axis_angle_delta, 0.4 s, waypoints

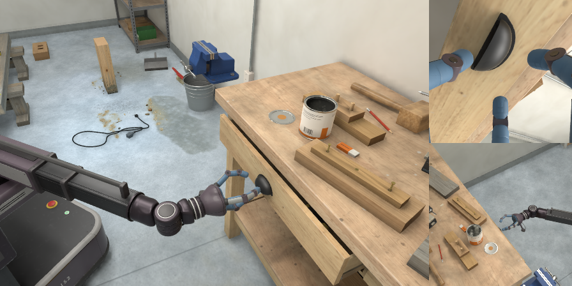R 313 -866 727, 80 -59 6, -4 4 100, 60, tips 0 -38 147, 33 19 147, -33 19 147. Camera -313 -1101 1406, 69 39 -61, 49 -87 0

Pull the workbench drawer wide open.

position: 2.3 -1.7 0.4; rotation: -0.13 -0.99 0.07 1.1; gripper: 6.0; index: 0.0 0.0 0.0; middle: 0.0 0.0 0.0
